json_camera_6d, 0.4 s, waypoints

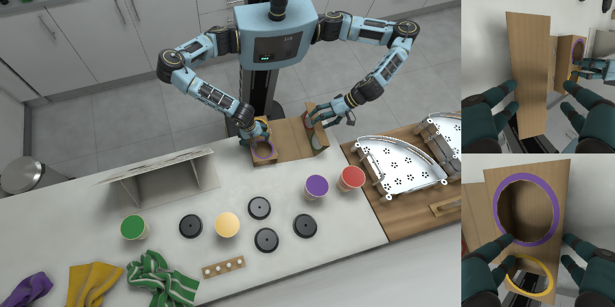R 106 -61 1158, 29 35 89, -94 29 19, 70, tips 19 -43 130, 19 43 129, -19 43 129, -19 -43 129. L 362 -135 1111, -61 43 67, -77 -13 -62, 65, tips 19 43 129, 19 -38 130, -19 -38 129, -19 43 129. Base. Camera 1087, -2 -41 -91
{"right": {"position": [0.106, -0.061, 1.158], "rotation": [0.188, 0.892, -0.412, -0.939, 0.286, 0.191], "gripper": 0.070, "thumb": [0.019, -0.043, 0.130], "index": [0.019, 0.043, 0.129], "middle": [-0.019, 0.043, 0.129], "ring": [-0.019, -0.043, 0.129]}, "left": {"position": [0.362, -0.135, 1.111], "rotation": [0.175, 0.895, -0.411, -0.775, -0.132, -0.618], "gripper": 0.065, "thumb": [0.019, 0.043, 0.129], "index": [0.019, -0.038, 0.130], "middle": [-0.019, -0.038, 0.129], "ring": [-0.019, 0.043, 0.129]}, "base": [0.000, 0.000, 0.000]}

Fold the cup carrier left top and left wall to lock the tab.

{"right": {"position": [0.108, -0.057, 1.169], "rotation": [0.187, 0.896, -0.402, -0.952, 0.267, 0.150], "gripper": 0.066, "thumb": [0.020, -0.040, 0.130], "index": [0.019, 0.043, 0.129], "middle": [-0.019, 0.042, 0.129], "ring": [-0.019, -0.051, 0.130]}, "left": {"position": [0.359, -0.133, 1.110], "rotation": [0.174, 0.896, -0.408, -0.766, -0.138, -0.628], "gripper": 0.065, "thumb": [0.019, 0.043, 0.129], "index": [0.019, -0.038, 0.129], "middle": [-0.019, -0.038, 0.129], "ring": [-0.019, 0.043, 0.129]}, "base": [0.000, 0.000, 0.000]}
